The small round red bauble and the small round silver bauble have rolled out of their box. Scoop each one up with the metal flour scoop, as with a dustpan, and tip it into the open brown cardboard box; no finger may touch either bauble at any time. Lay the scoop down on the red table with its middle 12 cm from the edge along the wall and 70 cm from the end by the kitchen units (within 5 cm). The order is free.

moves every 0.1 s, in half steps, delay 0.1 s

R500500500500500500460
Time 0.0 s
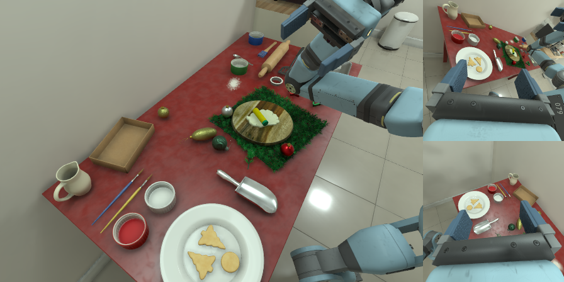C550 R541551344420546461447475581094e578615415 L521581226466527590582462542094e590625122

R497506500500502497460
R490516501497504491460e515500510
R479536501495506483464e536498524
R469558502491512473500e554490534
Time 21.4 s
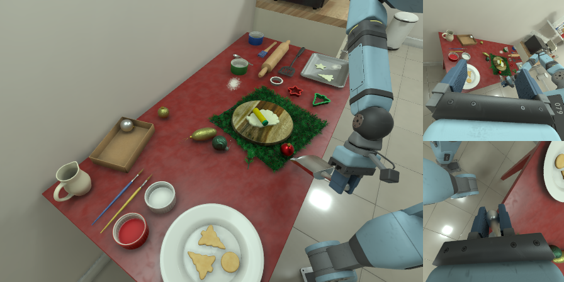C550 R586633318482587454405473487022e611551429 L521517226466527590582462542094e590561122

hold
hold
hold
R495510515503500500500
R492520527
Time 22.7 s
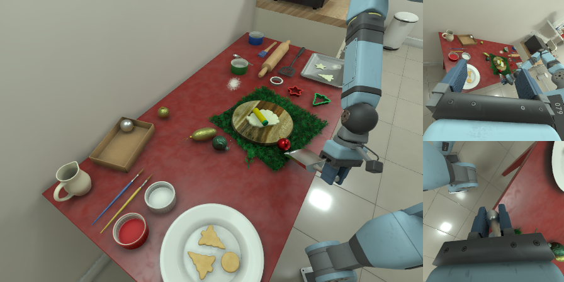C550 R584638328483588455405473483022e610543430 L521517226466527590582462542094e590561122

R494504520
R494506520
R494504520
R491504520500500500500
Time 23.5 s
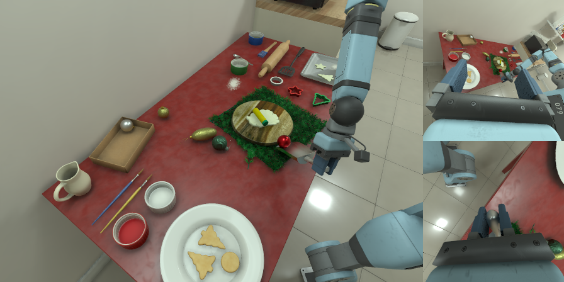C550 R581640336484589457407473477022e610537431 L521517226466527590582462542094e590561122

R502540493525498503500
R502540490528498498500
R500536489530496494500
R499532487531496492500e485572473
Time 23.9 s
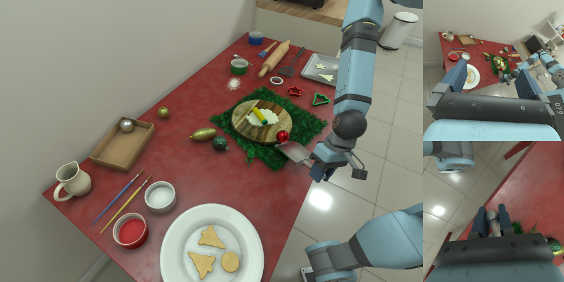C550 R581648335483595474407475471022e610550429 L521517226466527590582462542094e590561122

R490516484530498491500
R481498480527498488500
R468484475526498486500
R455476471526498489500
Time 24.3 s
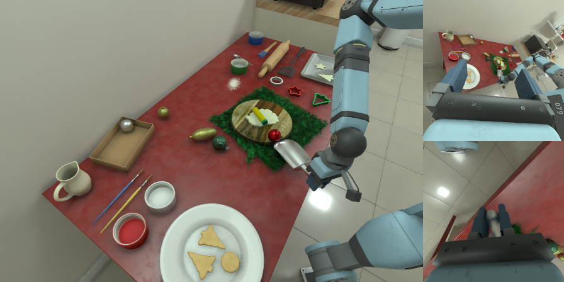C550 R579652332491599495407489465022e606565422 L521517226466527590582462542094e590561122

R440472469521500491500
R424470473516500493500
R410476489508498500500
R401486503503496506500
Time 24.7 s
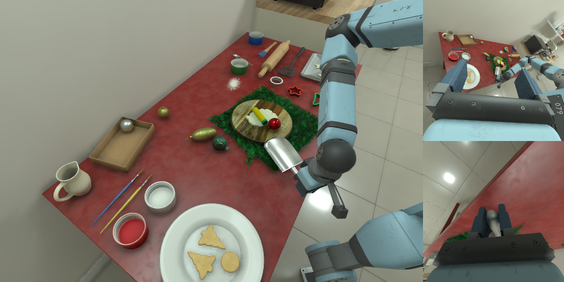C550 R566646325498599510407502464022e597576413 L521517226466527590582462542094e590561122

R396492513498494507500
R395492517498494507500
R393494519497496508500
R393494519497496508500
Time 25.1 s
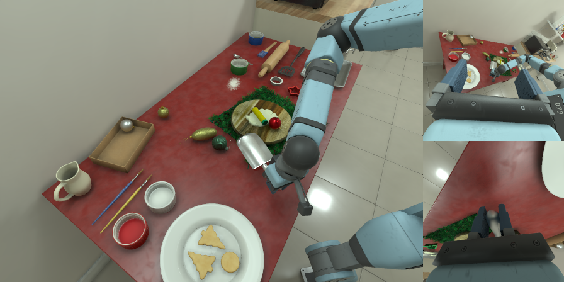C550 R544644327494599510408498460022e590575410 L521517226466527590582462542094e590561122

R393494519497494508500
R393494519497496508500
R396494519497496508500
R405496516498496507500
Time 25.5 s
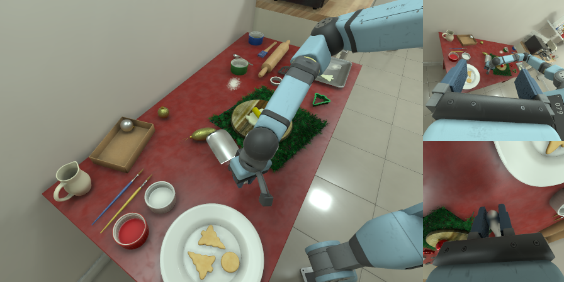C550 R520643331488599507410492457022e583575406 L521517226466527590582462542094e590561122

R425496511498496507500
R447496509
R474498505
hold
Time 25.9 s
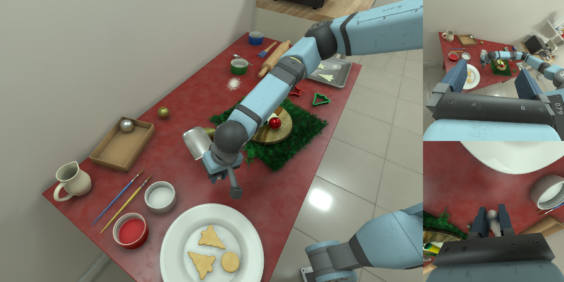C550 R503642334484599505412488455022e578575402 L521517226466527590582462542094e590561122

R500500500501500501500
hold
R503498500
R520494500497502500500
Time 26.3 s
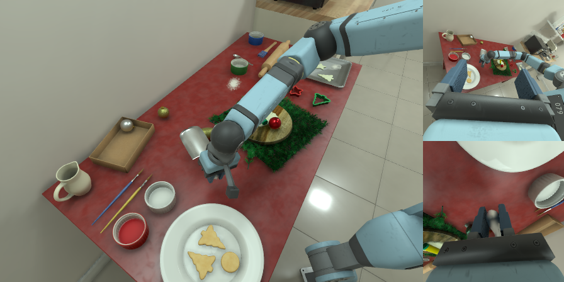C550 R502642334483598505412487455022e577575402 L521517226466527590582462542094e590561122

R542490501492506500500
R568484502486510500500
R586480501483514500500
R596478500483514500500
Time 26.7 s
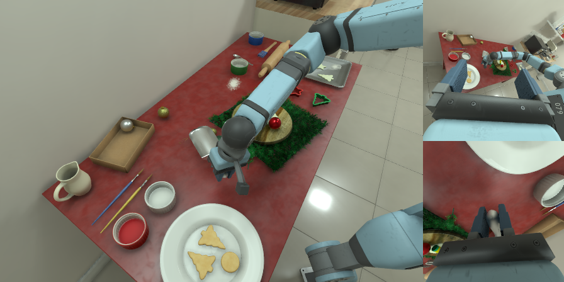C550 R511640334484599499410485460022e583572408 L521517226466527590582462542094e590561122

R600476501480514500500
R600476501480514500500
R599476502482516501500
R599478502482516501500
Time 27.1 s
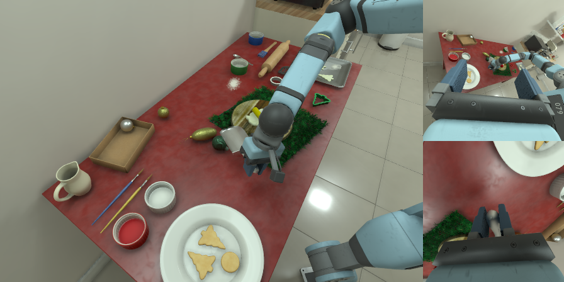C550 R532635334483598487406480473022e595563419 L521517226466527590582462542094e590561122

R599482502482514501500
R596492508484510501500
R592504512489508503500
R583520518
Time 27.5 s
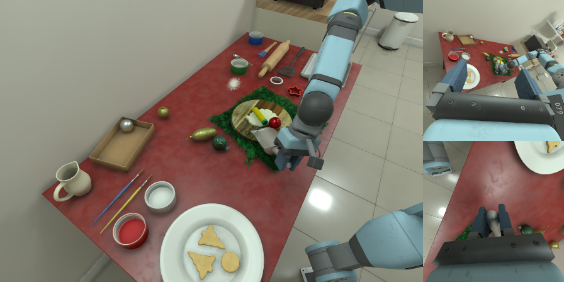C550 R554632335480595476404476486022e605547428 L521517226466527590582462542094e590561122

R573530522499502499500
R556528521
R541522517
R521512508
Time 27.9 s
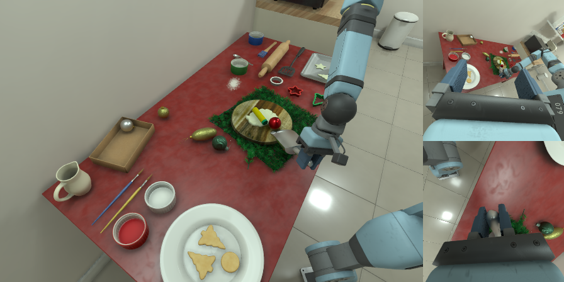C550 R570637340479594473404475489022e609539431 L521517226466527590582462542094e590561122

hold
R500500500
hold
hold
R496496504502504496500
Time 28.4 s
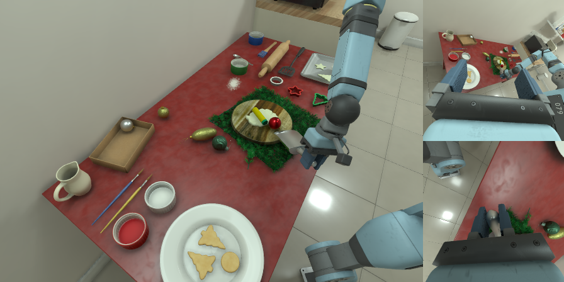C550 R573638341479594474404476489022e610539431 L521517226466527590582462542094e590561122

R488494511503512489500
R480490516506518483500
R475488521506522478500
R475486521506524475500
